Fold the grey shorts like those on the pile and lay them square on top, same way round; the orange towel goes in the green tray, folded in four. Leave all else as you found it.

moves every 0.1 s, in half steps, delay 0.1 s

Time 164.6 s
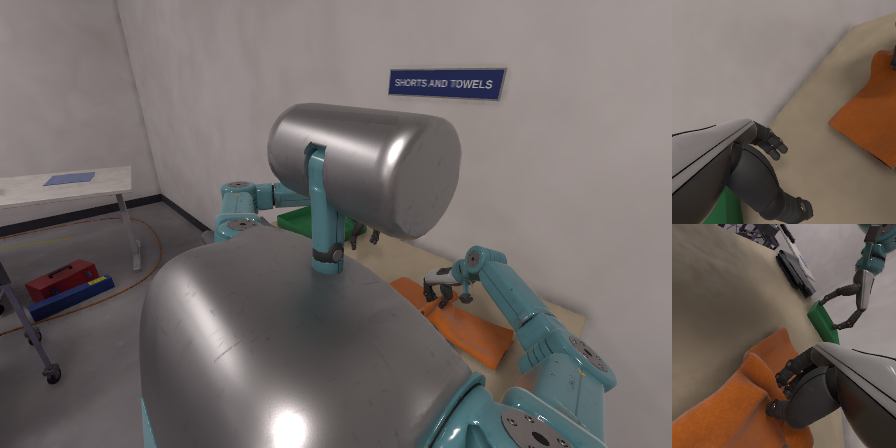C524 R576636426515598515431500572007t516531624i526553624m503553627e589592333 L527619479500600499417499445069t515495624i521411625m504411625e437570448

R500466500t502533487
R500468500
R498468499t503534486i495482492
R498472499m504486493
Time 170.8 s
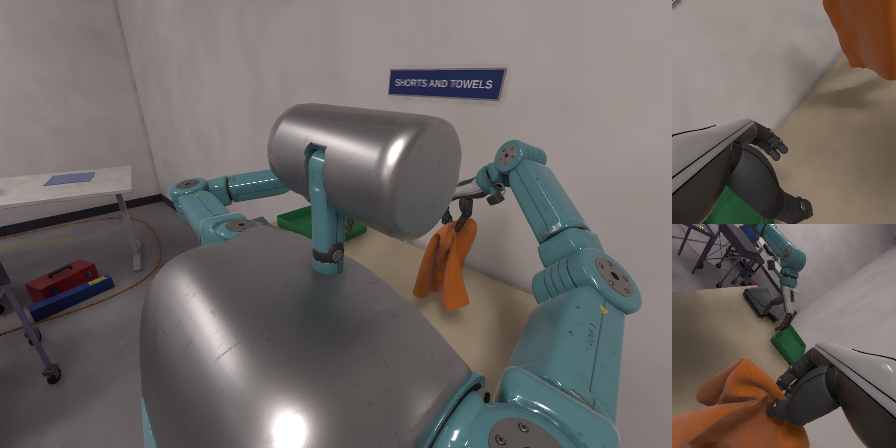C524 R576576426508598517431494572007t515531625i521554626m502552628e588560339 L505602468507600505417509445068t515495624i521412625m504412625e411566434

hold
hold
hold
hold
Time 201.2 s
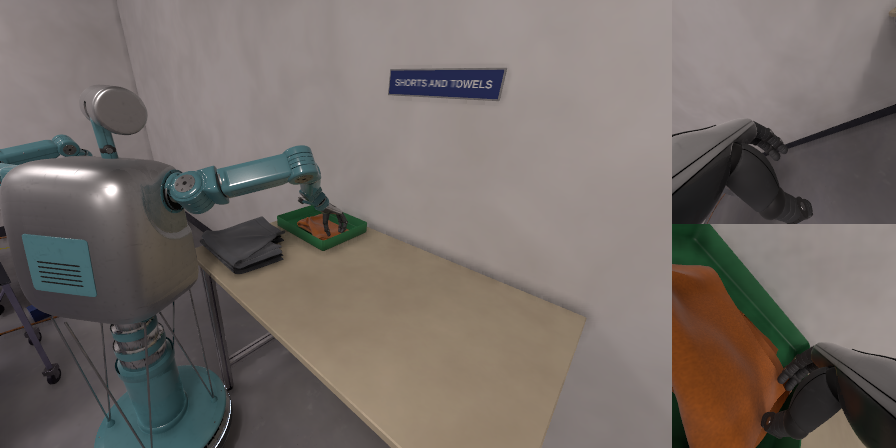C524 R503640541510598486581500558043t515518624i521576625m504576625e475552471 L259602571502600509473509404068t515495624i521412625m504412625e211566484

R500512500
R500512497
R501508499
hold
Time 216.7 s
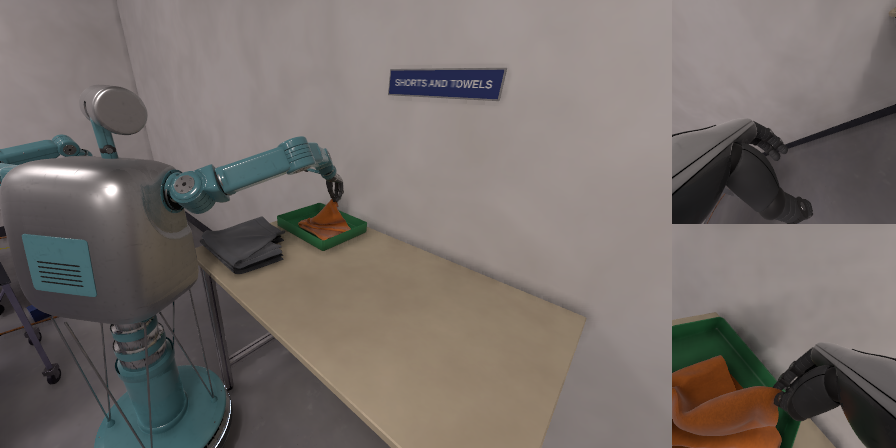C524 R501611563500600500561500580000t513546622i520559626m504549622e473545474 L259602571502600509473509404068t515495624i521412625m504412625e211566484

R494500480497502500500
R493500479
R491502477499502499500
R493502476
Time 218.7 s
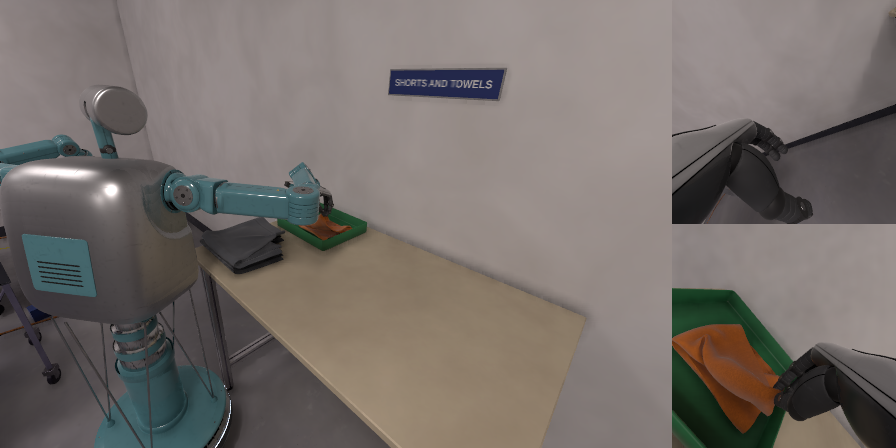C524 R491618538512599500566493575000t513546622i520559626m504549622e479575447 L259602571502600509473509404068t515495624i521412625m504412625e211566484

hold
R499502496
hold
hold
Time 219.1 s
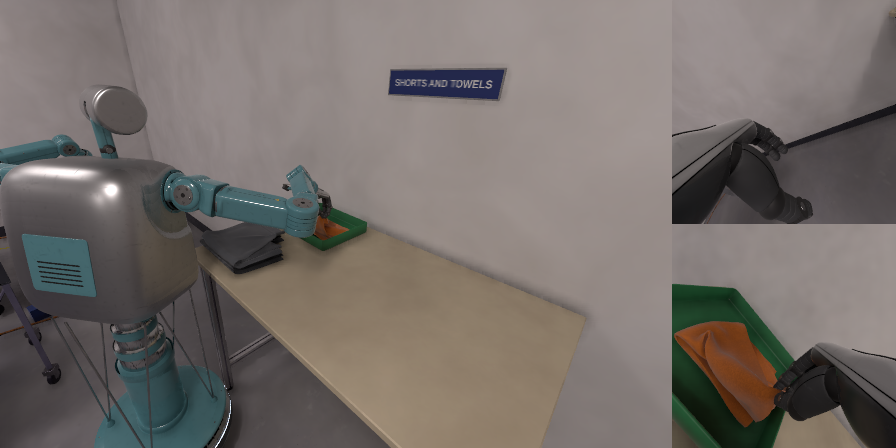C524 R490619536513599500566492575000t513546622i520559626m504549622e478581445 L259602571502600509473509404068t515495624i521412625m504412625e211566484

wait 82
Ri499476490
hold
hold
Rt505522489
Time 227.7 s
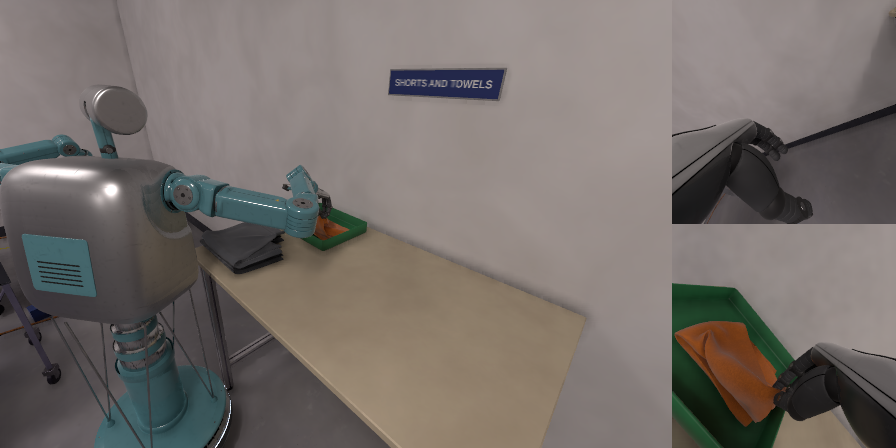C524 R490620536513599500566492575000t514545622i522558627m504548622e478581445 L259602571502600509473509404068t515495624i521412625m504412625e211566484

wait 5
R504504507
R510508510
R513510513e503488508
R514512514500500503500e501496513
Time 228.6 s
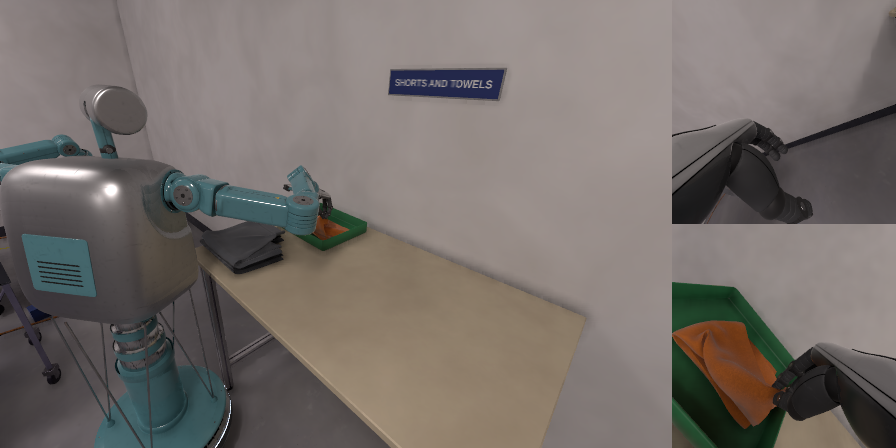C524 R491620537513599500566492575000t514545622i523558627m504548622e479579446 L259602571502600509473509404068t515495624i521412625m504412625e211566484

R517510517e500508511
R517512517501498501500e497520514
R516516518501498501500
R516516518
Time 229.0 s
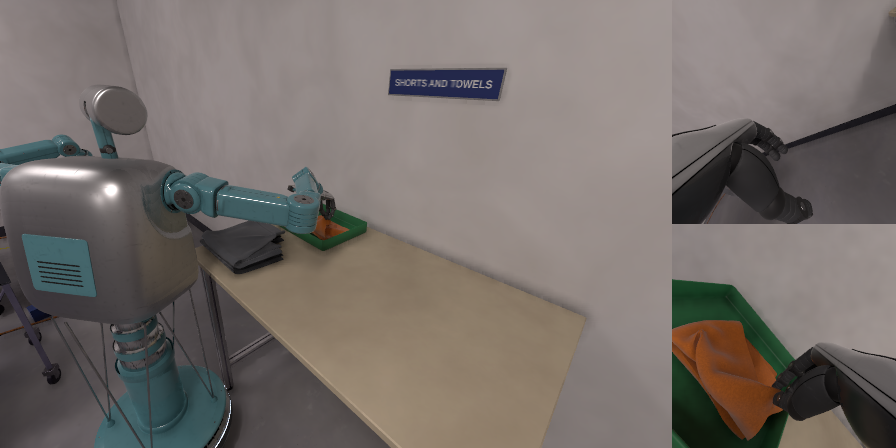C524 R494623541511599500565493575000t514545622i523558627m504548622e478580449 L259602571502600509473509404068t515495624i521412625m504412625e211566484

R518516518501498501500
R518516518501498501500
R518516518500500503500
R518516518500500503500
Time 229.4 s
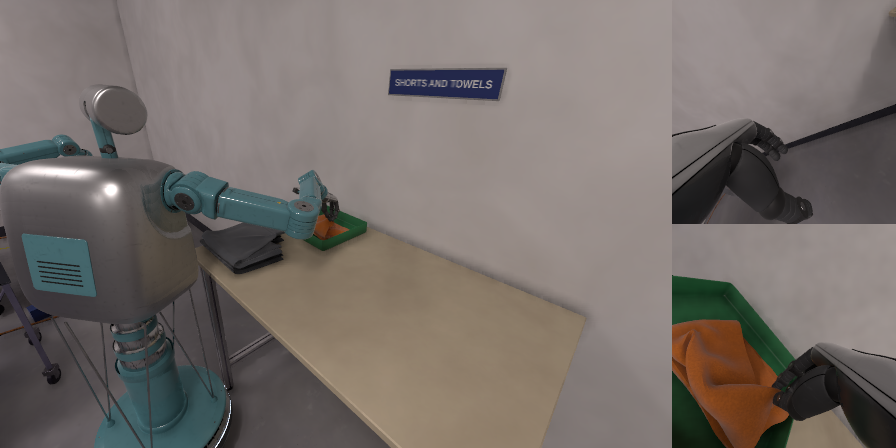C524 R498627545510600500565493576000t514545622i523558627m504548622e477586453 L259602571502600509473509404068t515495624i521412625m504412625e211566484

R518516518500498503500
R518516518
R517516517501500501500
R516516516500500503500
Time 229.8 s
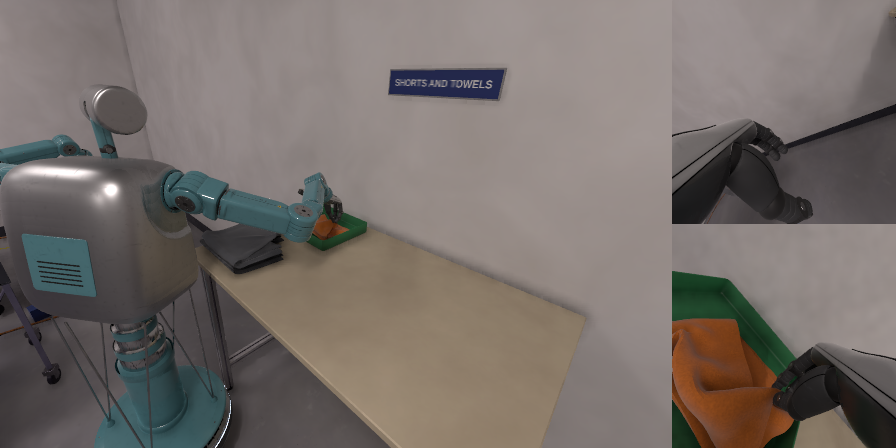C524 R502630549508600500564495576000t514545622i523558627m504548622e476591457 L259602571502600509473509404068t515495624i521412625m504412625e211566484

R517514514
R516514513501498501500
R513512513501498501500
R511510511
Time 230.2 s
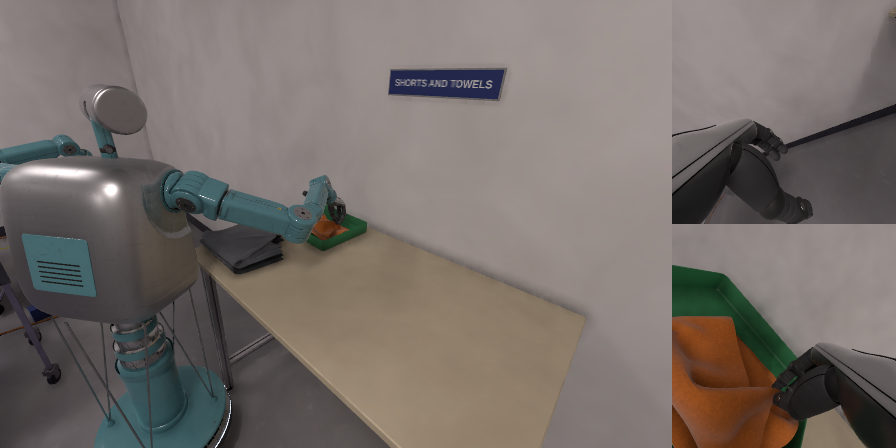C524 R505633552506600500564496577000t514545622i523558627m504548622e474594461 L259602571502600509473509404068t515495624i521412625m504412625e211566484

hold
R500502503500500500500
R500500500
hold
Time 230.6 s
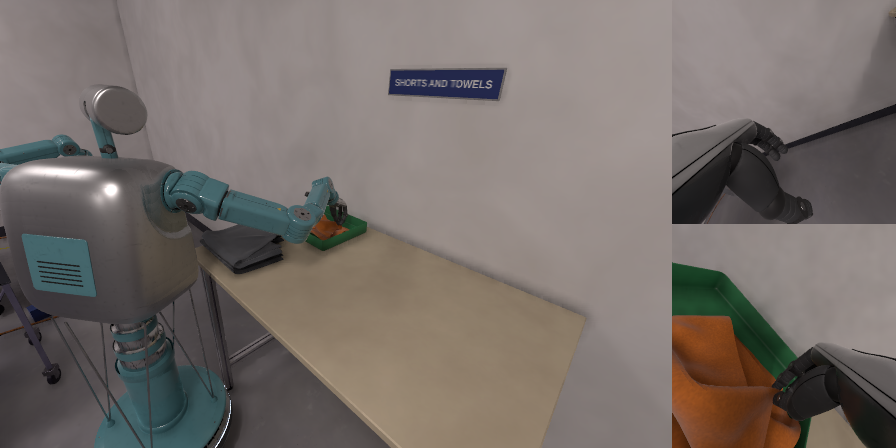C524 R507635553505600500564496577000t514545622i523558627m504548622e473595463 L259602571502600509473509404068t515495624i521412625m504412625e211566484

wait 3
Rt504520491i497479491m501498499
R500500503t503509497i498486495m501502501
Rt501492501i499500498m500510502
R499502504t501491502i499498499m500508503
Rt501484502i498504498m500512502
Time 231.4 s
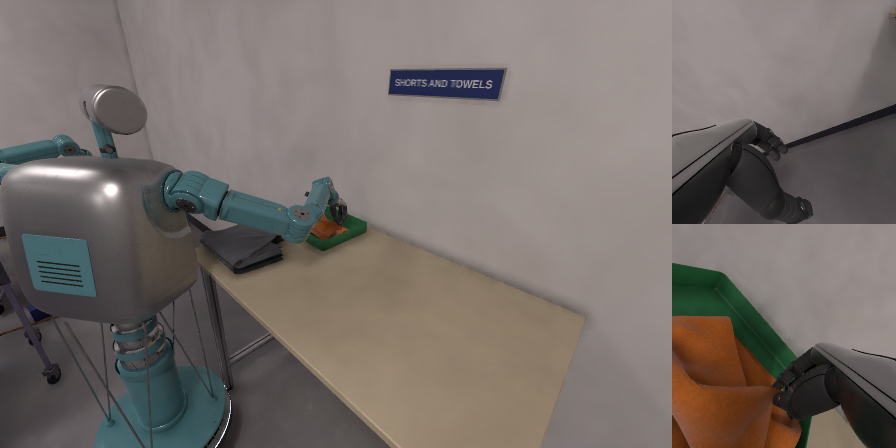C524 R507635554505600500564496577000t514545622i523559627m505550623e473595464 L259602571502600509473509404068t515495624i521412625m504412625e211566484

R499502501t501489502i499502499m500508502
R499500501t501490501i500507500m500509501
R497500503t500492500i500509500m500509500
hold
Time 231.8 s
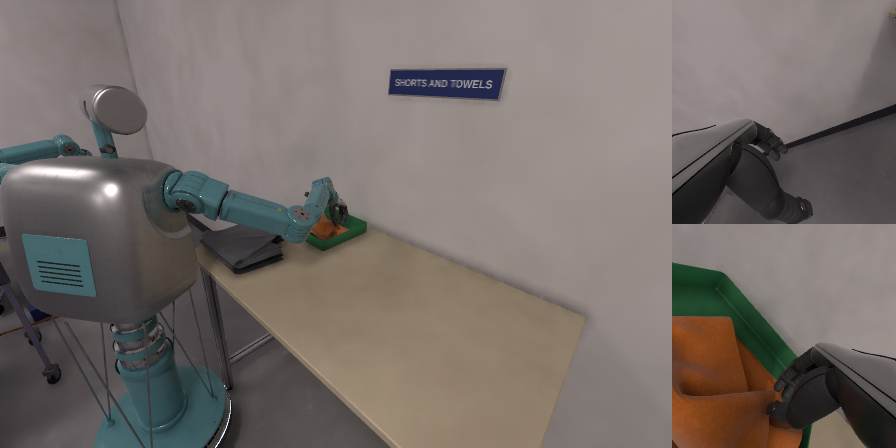C524 R506635554505600500564496577017t515530625i521561625m504563625e473596464 L259602571502600509473509404068t515495624i521412625m504412625e211566484

Ri500505500
hold
hold
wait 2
R504492496t500497500i500502500m500502500
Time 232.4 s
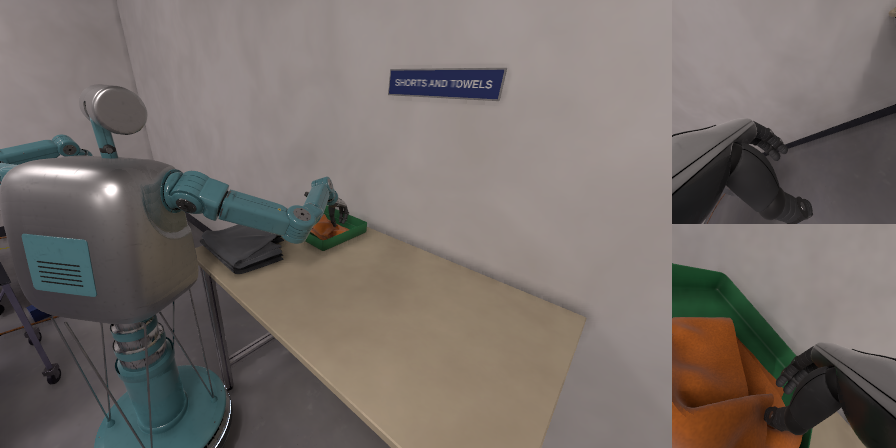C524 R506635554505600500564496577030t515524624i521569625m504569625e473596464 L259602571502600509473509404068t515495624i521412625m504412625e211566484

R508482491i500503500m500503500
R511478489t500495500i500505500m500505500
R514480486t500497500i500503500m500503500
R516486482504502501500t500494500i500505500m500505500
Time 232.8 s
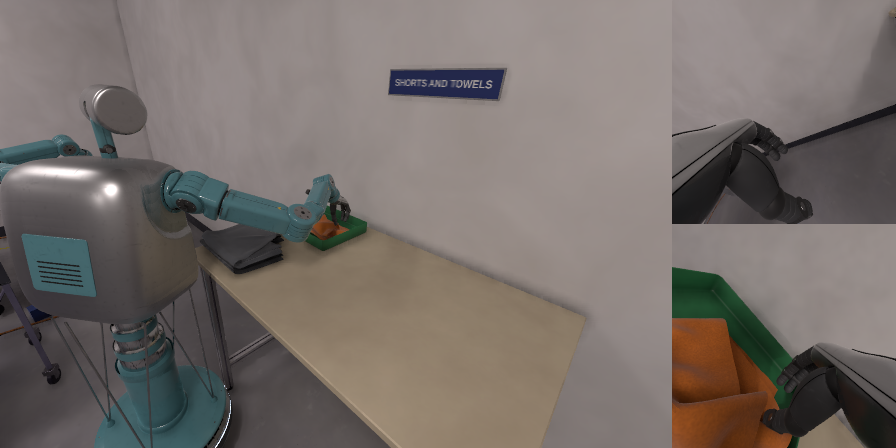C524 R508631553505600501564496577037t515521624i521573625m504573625e474594463 L259602571502600509473509404068t515495624i521412625m504412625e211566484

R518490479506504503500t500497500i500502500m500502500
R518494479506504503500t500495500i500505500m500505500
R517496480504504501500
R511498489503502500500
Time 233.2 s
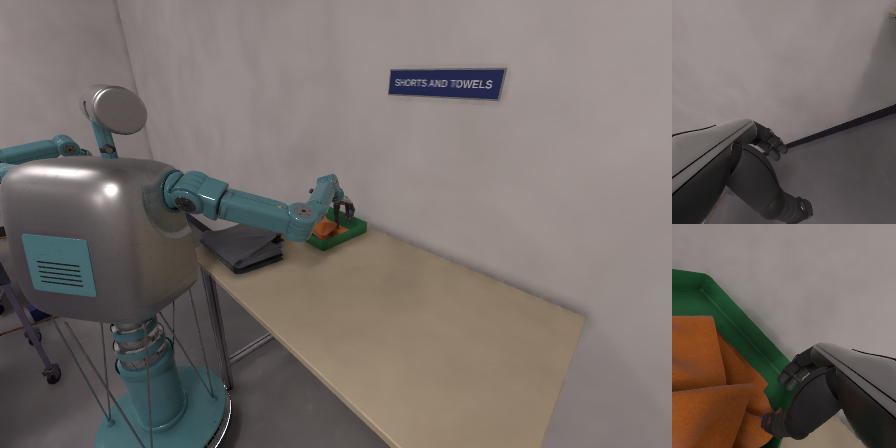C524 R512630548504600504566494575046t515516624i521577625m504577625e476591458 L259602571502600509473509404068t515495624i521412625m504412625e211566484

hold
hold
hold
R500502500t501499500
R501508499499502499500
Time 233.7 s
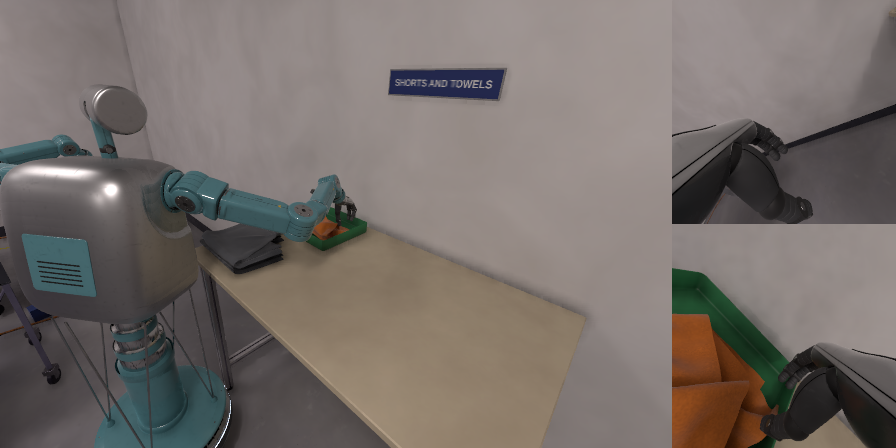C524 R513629547504600505566494575050t515515624i521579625m504579625e476590457 L259602571502600509473509404068t515495624i521412625m504412625e211566484

R501512499497502497500i500501500m500501500
R500512500496502499500t500499500
R503510500496502499500
R503510500496502499500
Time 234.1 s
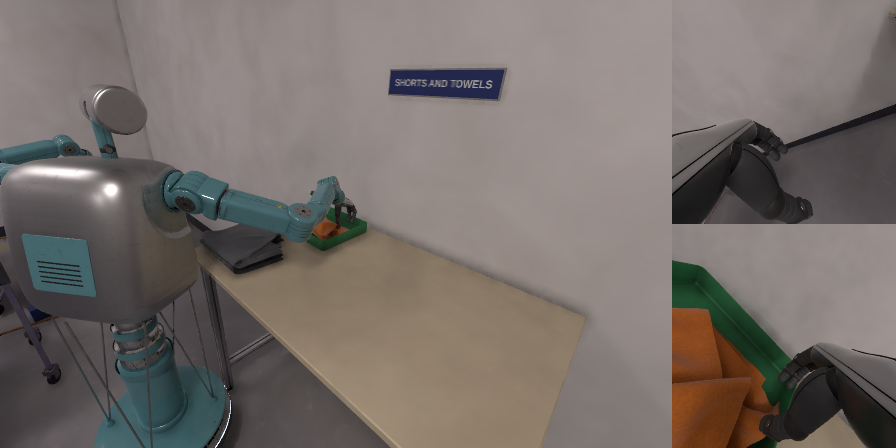C524 R513632547505600503567495574051t515514624i521580625m504580625e476591457 L259602571502600509473509404068t515495624i521412625m504412625e211566484

R501510499497502497500t500499500i500501500m500501500
R501512499497502497500
R500512500496502499500
R501512501496504499500
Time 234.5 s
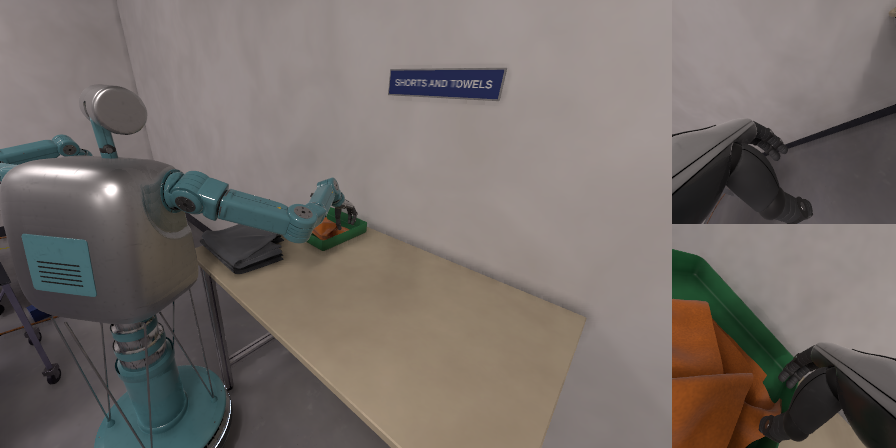C524 R514634547507600500568495573053t515513624i521581625m504581625e475592458 L259602571502600509473509404068t515495624i521412625m504412625e211566484

R503512500497504497500t500499500
R501512499497502497500
R500512500
R500512500497502500500
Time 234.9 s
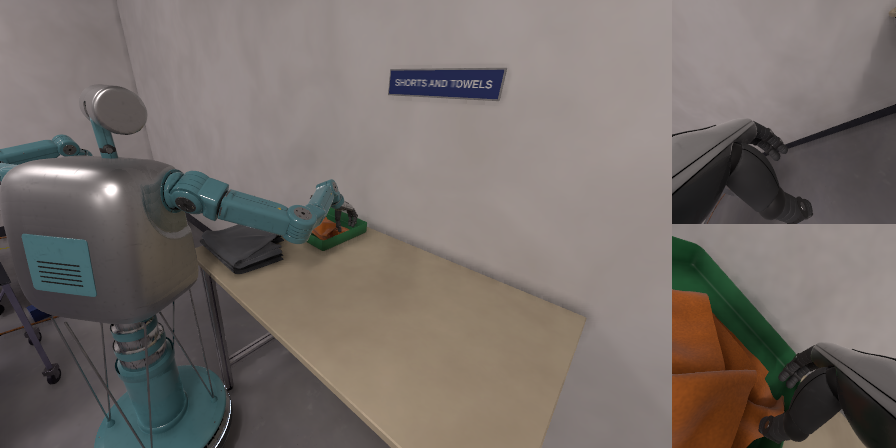C524 R514637547509600497569496572053t515512624i521581625m504581625e475594460 L259602571502600509473509404068t515495624i521412625m504412625e211566484

R500510500497502500500
R500510500497502500500
R501512499
R501512499497500500500
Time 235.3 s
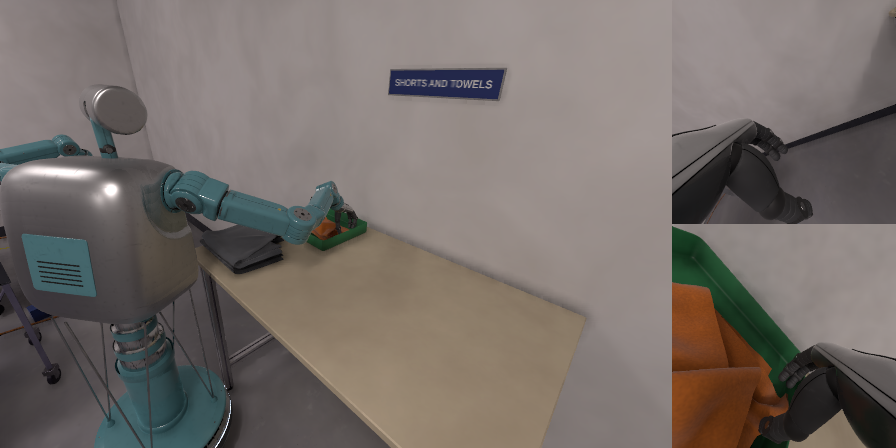C524 R514639547508600495570497571054t515512624i521581625m504581625e474595461 L259602571502600509473509404068t515495624i521412625m504412625e211566484

R500512500
R500512500499502501500
R500512500499502501500
R500512500
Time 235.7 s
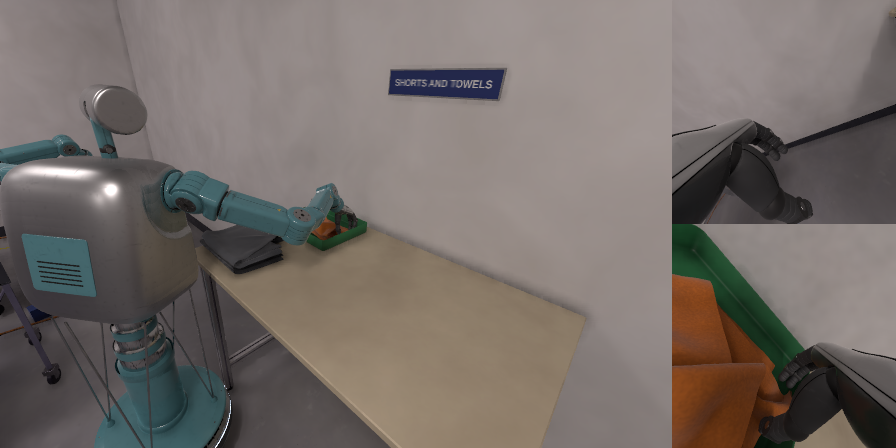C524 R514642547508600494571499570054t515512624i521581625m504581625e473596462 L259602571502600509473509404068t515495624i521412625m504412625e211566484

R501510501497500500500
R500508500
R500502500
hold
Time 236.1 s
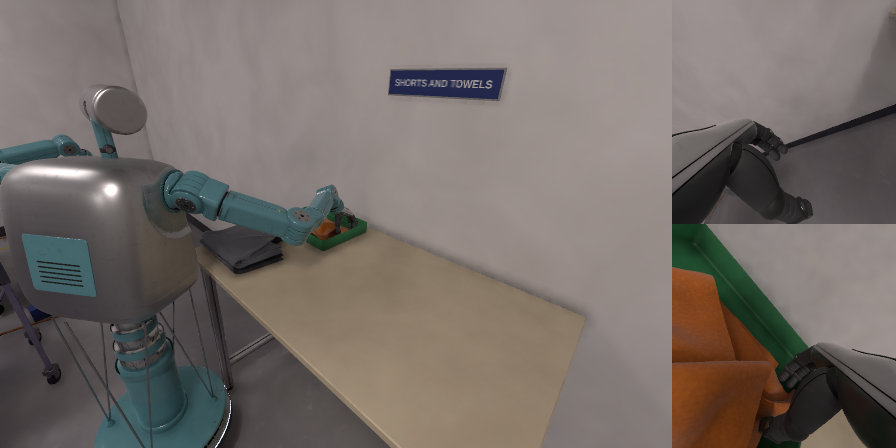C524 R514644547508599492571500570054t515512624i521581625m504581625e473597463 L259602571502600509473509404068t515495624i521412625m504412625e211566484

hold
Rt500501500i500499500m500499500
Rt500505500i500495500m500495500
Rt500506500i500494500m500494500
Rt500511500i500489500m500490500
Rt500501500i500498500m500499500
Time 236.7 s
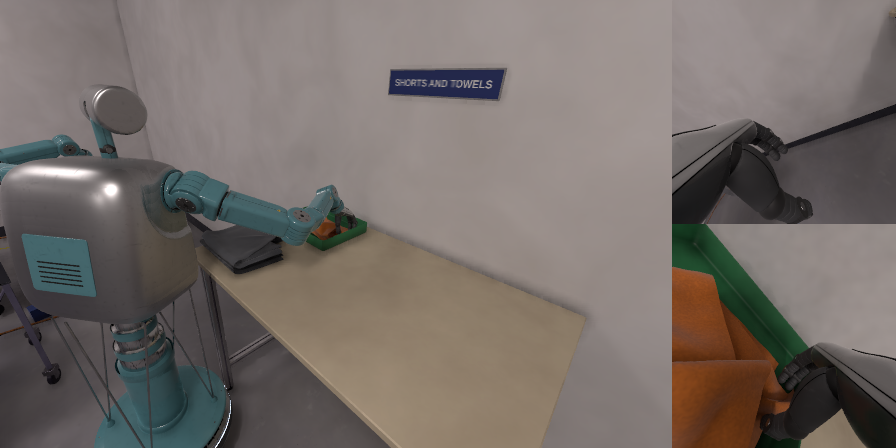C524 R514643547508599492571500570045t515517624i521576625m504576625e473597463 L259602571502600509473509404068t515495624i521412625m504412625e211566484

Rt501513498i500492499m500496499
Rt502524494i499486497m500493498
Rt503530491i499481495m500489497
Rt502523492i499484495m500490498
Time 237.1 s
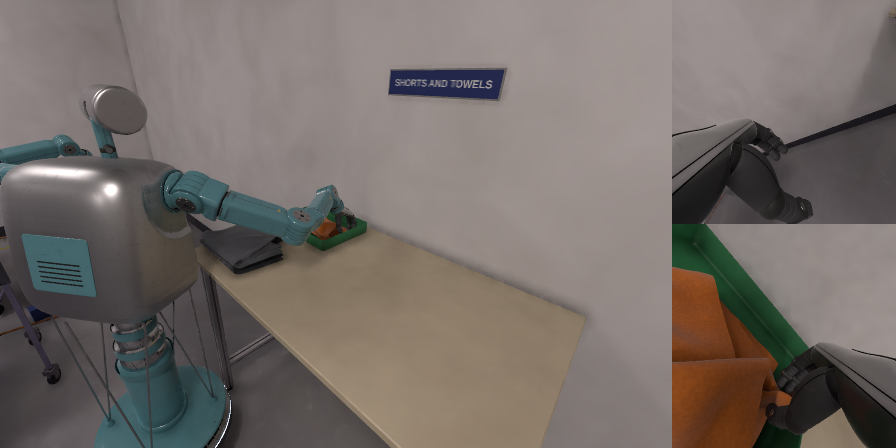C524 R514643547508599492571500570018t516534622i521564624m504569624e473597463 L259602571502600509473509404068t515495624i521412625m504412625e211566484

Rt501515495i500488497m500491499
Ri500488497m500494499
Rt501514494i500487496m500494499
Rt501517493i500485495m500494499
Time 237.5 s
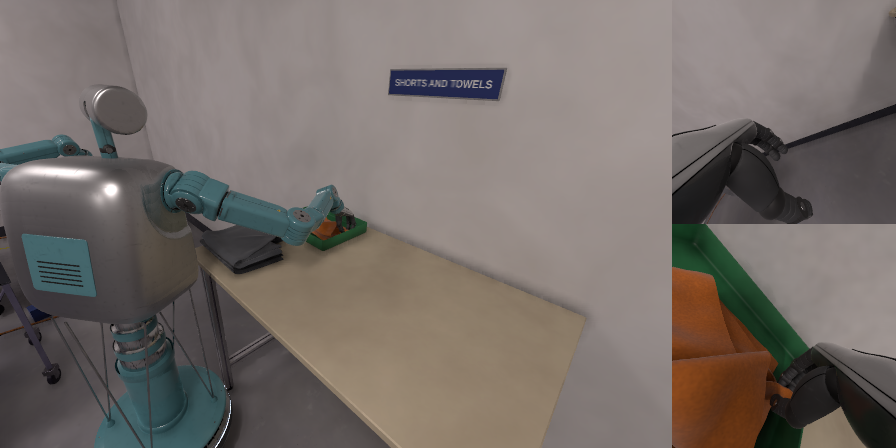C524 R514643547508599492571500570005t517540621i521560624m504560623e473597463 L259602571502600509473509404068t515495624i521412625m504412625e211566484

Ri500484495m500493499
Rt501518492
Rt501519492i499483494m500493498
Rt501521491i498483493m501493497
Ri498482493m501493497
Rm501493497
hold
Rt501522490m500493497
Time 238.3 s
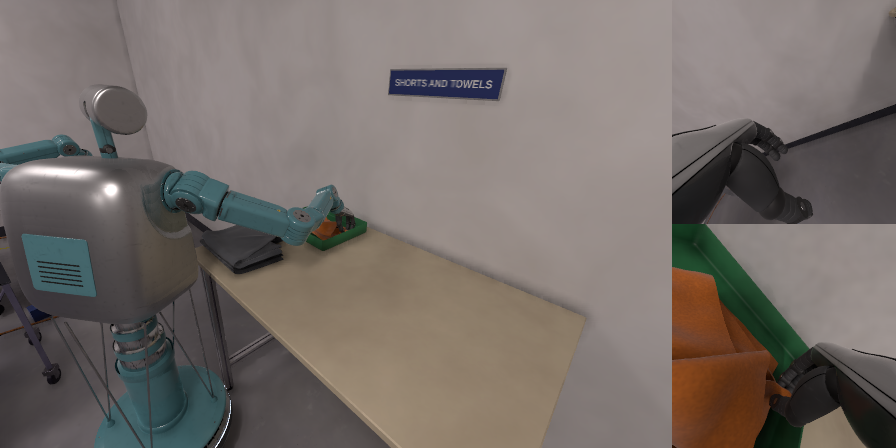C524 R514643547508599493571500570003t518540622i521559625m505557624e473597463 L259602571502600509473509404068t515495624i521412625m504412625e211566484

R500490500501500501500
R499472499504500501500
R499458499506500500500i499481492m500493497
R496454499506500500500
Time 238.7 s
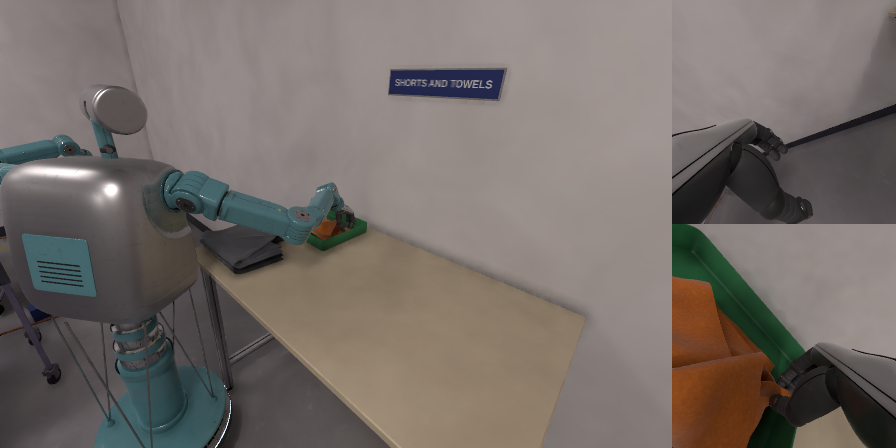C524 R514639546507600494571499570003t517540622i521559625m505557624e473596462 L259602571502600509473509404068t515495624i521412625m504412625e211566484

R496452499506500503500
R496450499506500503500m500493497
R494446497507502499500
R493444496507502496500
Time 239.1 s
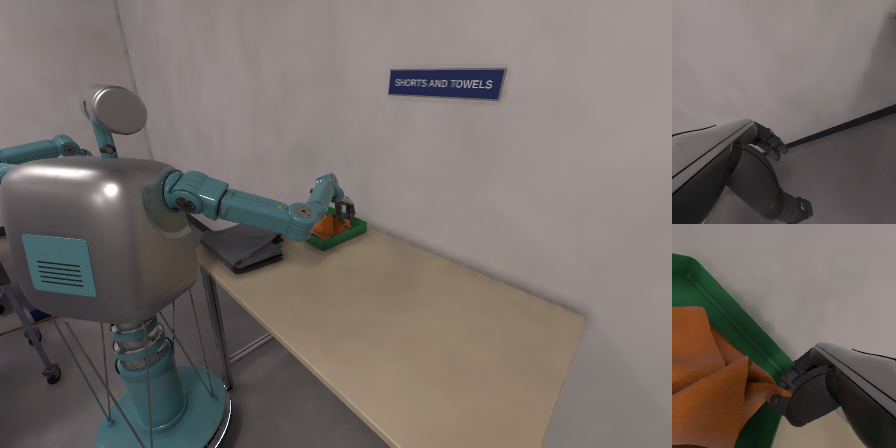C524 R513629546506600499571496570003t517540622i519559625m504557624e475592460 L259602571502600509473509404068t515495624i521412625m504412625e211566484

R492442494507502496500
R489440494508502497500e510468482
R486438492508502497500e510464476
R484438490507500496500e508462477
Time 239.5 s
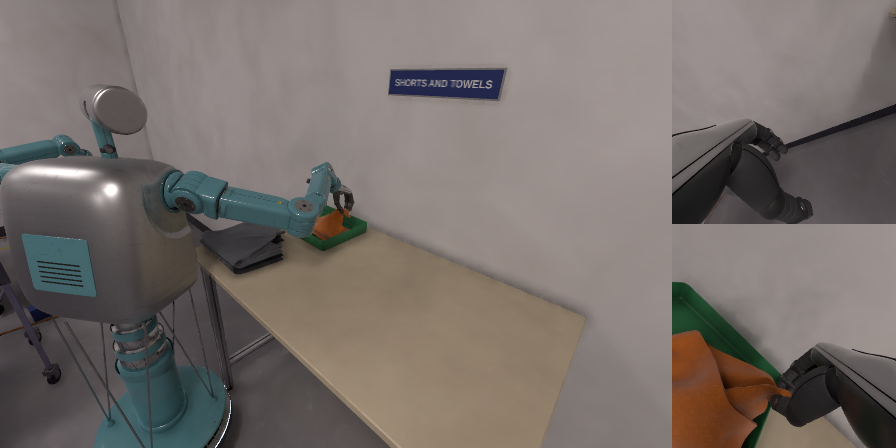C524 R511616545510599505572490569003t517540622i519559625m504557624e477586456 L259602571502600509473509404068t515495624i521412625m504412625e211566484

R486436489507500496500e507462479
R487434487507502496500e507456479
R487434487508502494500e504464479
R486434489510502496500m500492497
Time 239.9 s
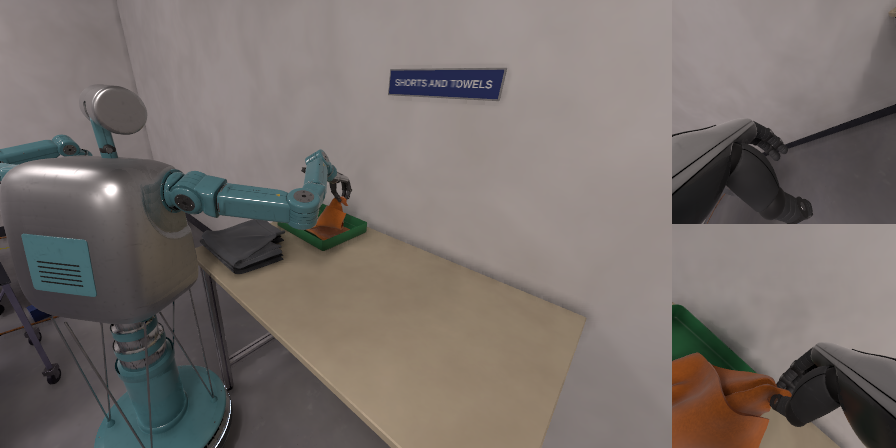C524 R508602543513599510572483567003t517540622i519560625m504557624e479577451 L259602571502600509473509404068t515495624i521412625m504412625e211566484

R487436484508502494500
R489438483507502493500
R489438483507504493500t502522490m501492496
R490438482506504494500i500480492
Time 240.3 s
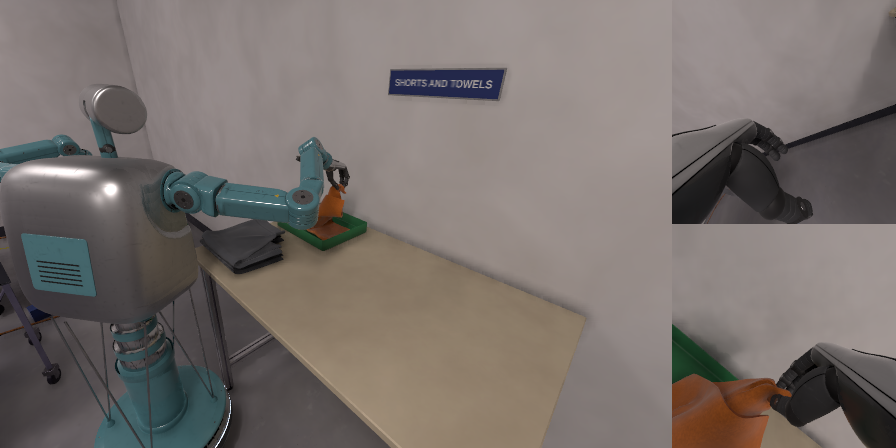C524 R506588540518597517572475565003t516540622i519560625m503557625e479576449 L259602571502600509473509404068t515495624i521412625m504412625e211565484

R493438479504502493500
R493440479506502492500
R494444477506504492500
R494446477506504494500
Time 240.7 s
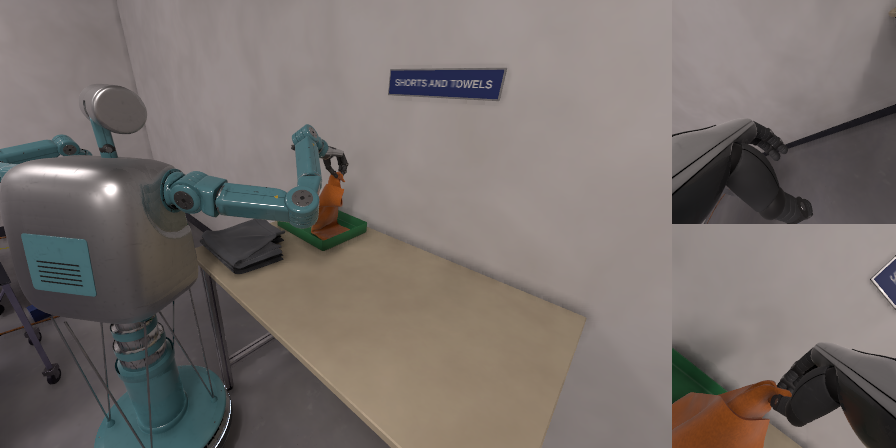C524 R504575536524595521572468562003t516541622i518560625m504557624e479575448 L259602571502600509473509404068t515495624i521412625m504412625e211565484

R494448477506502494500
R497450477504502493500
R497454477504504493500
R497456477506502494500
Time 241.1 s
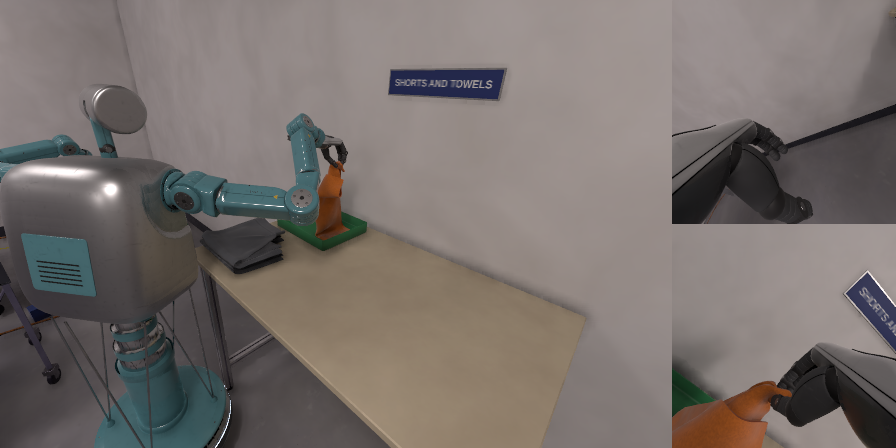C524 R503563531529593524572463559003t516541622i517560625m504557624e479574448 L259602571502600509473509404068t515495624i521412625m504412625e211565484

R497460480504502496500
R499462482504502496500
R499474487
R499490493501502499500
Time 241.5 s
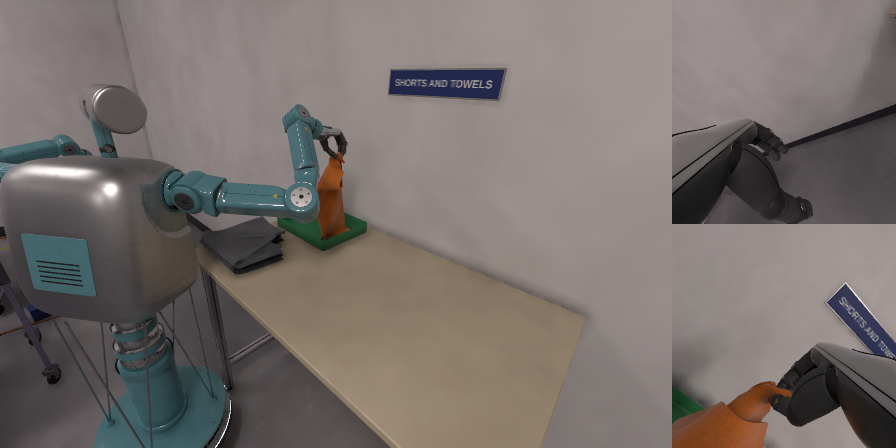C524 R503555527532591526571458557003t516541622i517560625m504557624e479572448 L259602571502600509473509404068t515495624i521412625m504412625e211565484

hold
hold
hold
hold
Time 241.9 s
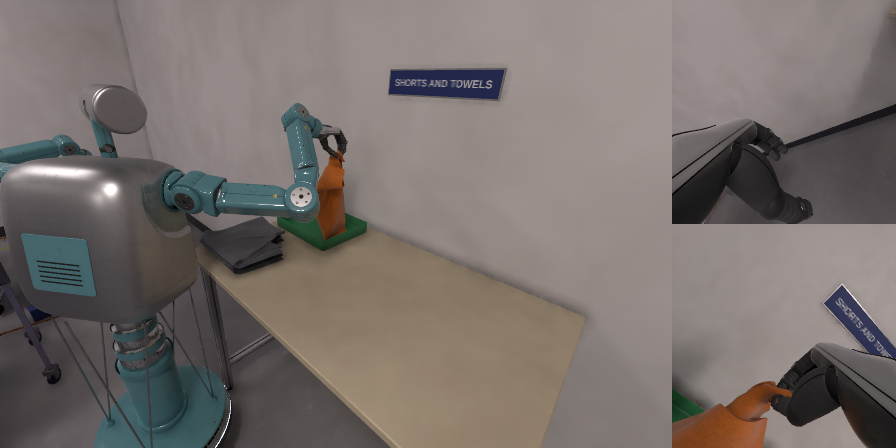C524 R503555526533591526571458556003t516541622i517560625m504557624e479572448 L259602571502600509473509404068t515495624i521412625m504412625e211565484

hold
hold
hold
hold
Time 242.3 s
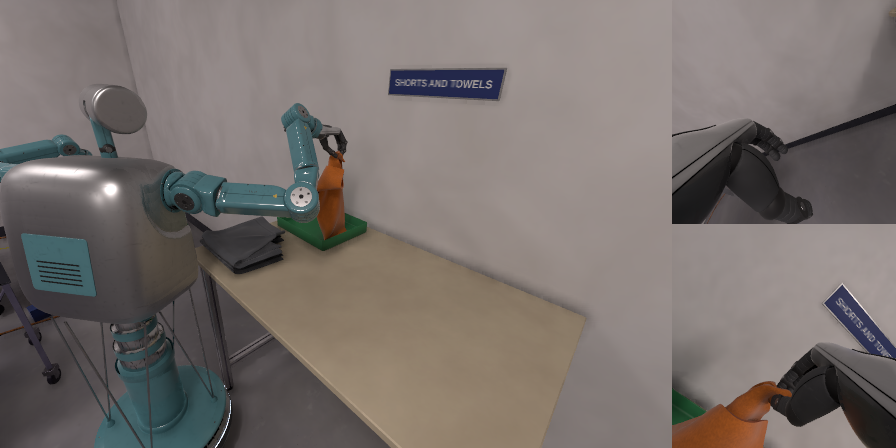C524 R503555526533591526571458556003t516541622i517560625m504557624e479572448 L259602571502600509473509404068t515495624i521412625m504412625e211565484

hold
hold
hold
hold
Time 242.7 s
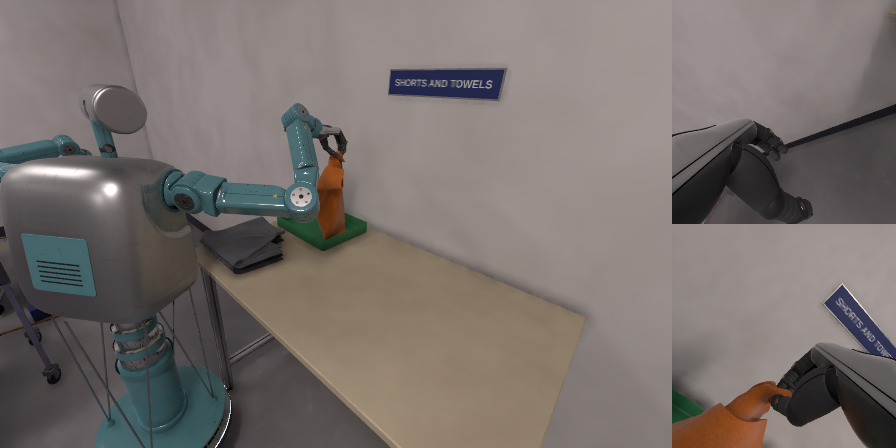C524 R503555526533591526571458556003t516541622i517560625m504557624e479572448 L259602571502600509473509404068t515495624i521412625m504412625e211565484

hold
hold
hold
hold
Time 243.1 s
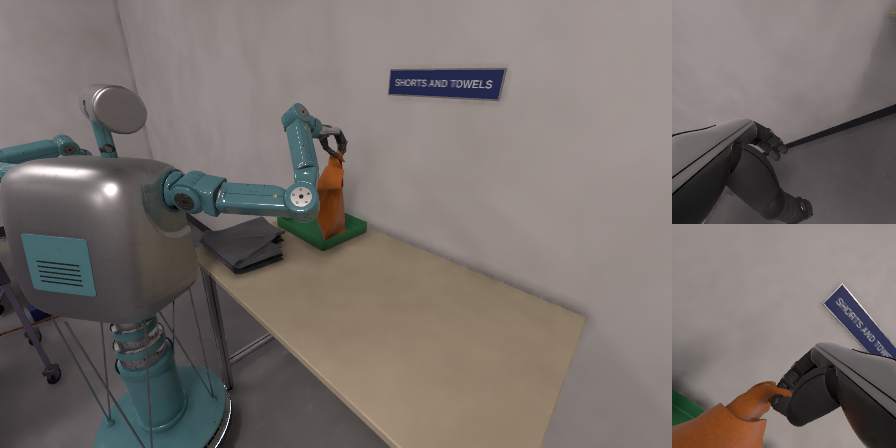C524 R503555526533591526571458556003t516541622i517560625m504557624e479572448 L259602571502600509473509404068t515495624i521412625m504412625e211565484

hold
hold
hold
hold
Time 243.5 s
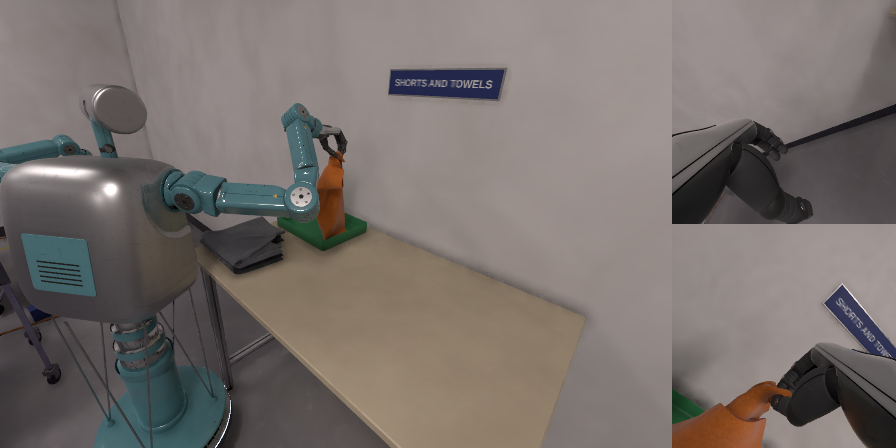C524 R503555526533591526571458556003t516541622i517560625m504557624e479572448 L259602571502600509473509404068t515495624i521412625m504412625e211565484

hold
hold
hold
hold
hold
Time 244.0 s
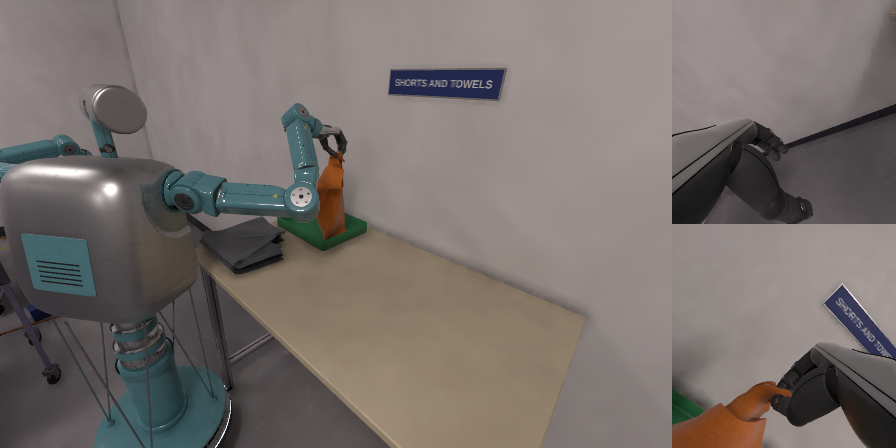C524 R503555526533591526571458556003t516541622i517560625m504557624e479572448 L259602571502600509473509404068t515495624i521412625m504412625e211565484

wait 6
R499478499501498496500
R497456494503498494500
R496444490506498494500
R496442490506498494500
